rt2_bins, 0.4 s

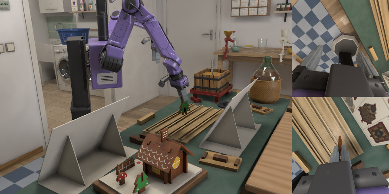R 434 -381 197, 32 12 -94, 32 -95 -1, 8. L 423 165 309, 0 -1 -100, -1 -100 1, 94. Camera -14 -1664 625, 18 94 -29, 98 -20 -4

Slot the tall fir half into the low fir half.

0 97 61 152 127 127 86 231 128 128 128 128 128 128 0
